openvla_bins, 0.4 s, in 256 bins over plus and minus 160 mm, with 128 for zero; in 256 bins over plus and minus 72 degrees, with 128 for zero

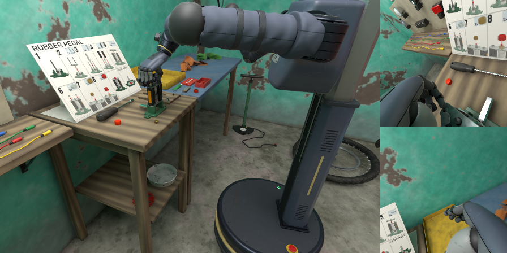R -9 -475 1086, -76 65 -5, -48 -49 73, 96, tips 15 -12 123, 21 106 124, 4 106 125, -13 107 122, -28 104 102. L -153 -149 840, -3 88 48, 81 -26 53, 2, tips 18 -31 107, 19 -54 108, 6 -43 74, -10 -40 66, -22 -39 60. Base. Camera 1190, 3 -88 -48

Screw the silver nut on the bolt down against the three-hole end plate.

128 128 128 128 128 128 255 128 128 128 128 128 128 128 128 128 128 128 128 128 128 128 126 128 128 127 151 141 1 128 123 126 128 130 126 128 128 126 128 128 126 129 128 126 128 128 128
